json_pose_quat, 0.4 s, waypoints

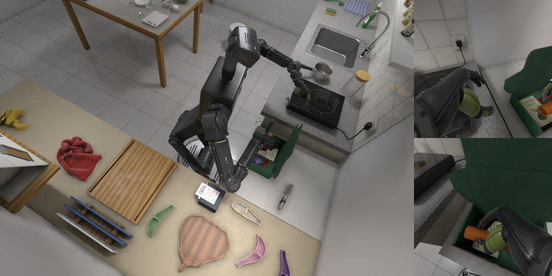R 371 -4 129, -9 61 -79, 98 -10 -19, 23, tips 14 23 124, 23 59 125, 5 63 126, -10 43 56, -22 42 51. L 456 236 252, 3 -58 -81, -97 16 -15, 59, tips 15 -10 125, 24 -84 126, 7 -84 125, -10 -40 66, -22 -39 59. Base. Camera 141 -795 1240, -10 50 -86, 93 35 9
{"right": {"position": [0.371, -0.004, 0.129], "rotation": [0.276, -0.721, -0.613, -0.169], "gripper": 0.023, "thumb": [0.014, 0.023, 0.124], "index": [0.023, 0.059, 0.125], "middle": [0.005, 0.063, 0.126], "ring": [-0.010, 0.043, 0.056], "little": [-0.022, 0.042, 0.051]}, "left": {"position": [0.456, 0.236, 0.252], "rotation": [0.180, 0.597, -0.741, 0.249], "gripper": 0.059, "thumb": [0.015, -0.010, 0.125], "index": [0.024, -0.084, 0.126], "middle": [0.007, -0.084, 0.125], "ring": [-0.010, -0.040, 0.066], "little": [-0.022, -0.039, 0.059]}, "base": [0.000, 0.000, 0.000]}

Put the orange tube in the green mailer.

{"right": {"position": [0.375, 0.008, 0.123], "rotation": [0.264, -0.728, -0.602, -0.192], "gripper": 0.008, "thumb": [0.017, 0.046, 0.118], "index": [0.023, 0.051, 0.123], "middle": [0.006, 0.049, 0.120], "little": [-0.021, 0.041, 0.051]}, "left": {"rotation": [0.180, 0.597, -0.741, 0.248], "little": [-0.021, -0.039, 0.059]}}
